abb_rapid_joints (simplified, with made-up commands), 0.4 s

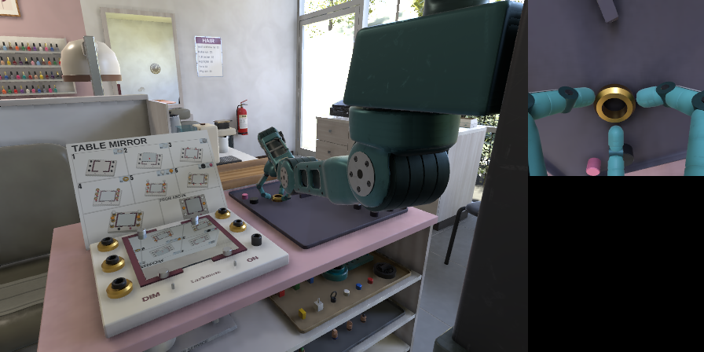R joints 14 66 42 -25 -76 -142, 691 -199 13, 0 0 -100, -60 80 0, 51, tips 0 -34 140, 29 17 138, -29 17 138. Torso joints 529. Base. Camera -177 359 427, 82 -48 -30, -51 -86 -2
MoveAbsJ [14.0,66.1,41.7,-25.0,-76.2,-141.5], v10, fine, tool0;
g_MoveTo 51.1;
Set_thumb [0.0,-34.4,139.7];
Set_index [29.0,16.7,138.1];
Set_middle [-29.1,16.8,138.4];
Set_torso [528.7];
Set_base [0.0,0.0,0.0];

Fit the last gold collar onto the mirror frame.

MoveAbsJ [14.0,65.6,40.4,-25.2,-74.5,-140.8], v30, fine, tool0;
g_MoveTo 40.2;
Set_thumb [0.0,-31.1,136.5];
Set_index [22.9,13.5,136.3];
Set_middle [-22.0,12.6,136.7];
